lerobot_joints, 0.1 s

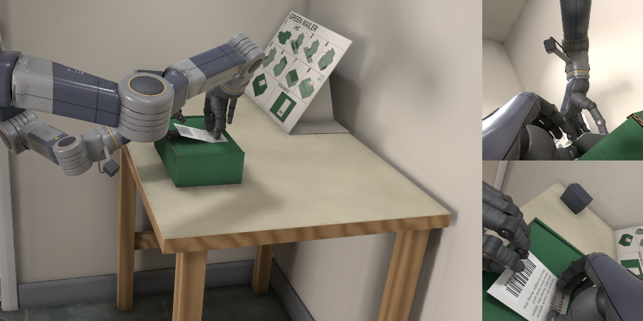R joints 16 84 -75 50 106 -76 -56, 596 -22 891, 0 0 -100, 6 100 0, 30, tips 16 24 124, 22 69 125, 4 68 125, -12 70 121, -27 72 109. L joints 0 21 -70 89 -90 -79 82, 505 -24 908, 93 22 -28, -29 3 -96, 18, tips 17 -29 125, 21 -62 125, 4 -61 125, -12 -62 122, -27 -64 109. Torso joints 471. Base. Camera 148 -1256 1389, 36 84 -40, 93 -35 9
{"right_j1.pos": 16.1, "right_j2.pos": 84.0, "right_j3.pos": -74.9, "right_j4.pos": 50.3, "right_j5.pos": 105.7, "right_j6.pos": -75.8, "right_j7.pos": -56.3, "right_grip.pos": 31, "right_thumb_x.pos": 15.8, "right_thumb_y.pos": 23.7, "right_thumb_z.pos": 123.8, "right_index_x.pos": 21.7, "right_index_y.pos": 69.0, "right_index_z.pos": 124.6, "right_middle_x.pos": 4.1, "right_middle_y.pos": 68.4, "right_middle_z.pos": 124.6, "right_ring_x.pos": -12.5, "right_ring_y.pos": 70.0, "right_ring_z.pos": 121.3, "right_little_x.pos": -27.2, "right_little_y.pos": 71.8, "right_little_z.pos": 109.2, "left_j1.pos": 0.3, "left_j2.pos": 20.8, "left_j3.pos": -69.7, "left_j4.pos": 89.2, "left_j5.pos": -90.4, "left_j6.pos": -78.7, "left_j7.pos": 82.0, "left_grip.pos": 18, "left_thumb_x.pos": 16.8, "left_thumb_y.pos": -29.0, "left_thumb_z.pos": 125.4, "left_index_x.pos": 20.6, "left_index_y.pos": -61.7, "left_index_z.pos": 125.3, "left_middle_x.pos": 3.6, "left_middle_y.pos": -61.4, "left_middle_z.pos": 124.8, "left_ring_x.pos": -12.2, "left_ring_y.pos": -62.1, "left_ring_z.pos": 121.6, "left_little_x.pos": -27.2, "left_little_y.pos": -64.1, "left_little_z.pos": 109.3, "t1.pos": 471.2, "forward.pos": 0.0, "left.pos": 0.0, "turn_left.pos": 0.0}

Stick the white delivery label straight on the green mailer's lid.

{"right_j1.pos": 16.0, "right_j2.pos": 83.6, "right_j3.pos": -75.1, "right_j4.pos": 49.9, "right_j5.pos": 105.4, "right_j6.pos": -75.6, "right_j7.pos": -56.5, "right_grip.pos": 30, "right_thumb_x.pos": 15.8, "right_thumb_y.pos": 27.4, "right_thumb_z.pos": 123.1, "right_index_x.pos": 21.9, "right_index_y.pos": 69.2, "right_index_z.pos": 124.5, "right_middle_x.pos": 3.9, "right_middle_y.pos": 68.7, "right_middle_z.pos": 125.3, "right_ring_x.pos": -12.5, "right_ring_y.pos": 70.0, "right_ring_z.pos": 121.3, "right_little_x.pos": -27.2, "right_little_y.pos": 71.6, "right_little_z.pos": 109.2, "left_j1.pos": 0.1, "left_j2.pos": 20.7, "left_j3.pos": -69.8, "left_j4.pos": 89.7, "left_j5.pos": -90.4, "left_j6.pos": -78.9, "left_j7.pos": 81.5, "left_grip.pos": 12, "left_thumb_x.pos": 14.7, "left_thumb_y.pos": -34.3, "left_thumb_z.pos": 124.1, "left_index_x.pos": 20.7, "left_index_y.pos": -61.5, "left_index_z.pos": 125.2, "left_middle_x.pos": 3.7, "left_middle_y.pos": -61.3, "left_middle_z.pos": 124.9, "left_ring_x.pos": -12.1, "left_ring_y.pos": -61.4, "left_ring_z.pos": 121.6, "left_little_x.pos": -27.1, "left_little_y.pos": -64.2, "left_little_z.pos": 109.3, "t1.pos": 471.0, "forward.pos": 0.2, "left.pos": 0.2, "turn_left.pos": 0.0}
